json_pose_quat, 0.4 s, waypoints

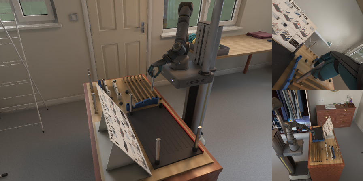R 365 214 223, 20 -5 -98, 95 -23 21, 9, tips 14 31 103, 18 52 104, 3 53 102. Base. Camera 760 1110 704, -25 -82 -51, -95 31 -2
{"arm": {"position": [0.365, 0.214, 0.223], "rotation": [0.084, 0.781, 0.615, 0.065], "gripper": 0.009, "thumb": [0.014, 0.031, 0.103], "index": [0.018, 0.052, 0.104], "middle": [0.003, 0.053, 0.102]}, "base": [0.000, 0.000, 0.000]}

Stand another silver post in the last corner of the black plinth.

{"arm": {"position": [0.340, 0.285, 0.194], "rotation": [0.085, 0.789, 0.605, 0.062], "gripper": 0.000, "thumb": [0.013, 0.040, 0.100], "index": [0.018, 0.049, 0.103], "middle": [0.004, 0.049, 0.100]}}
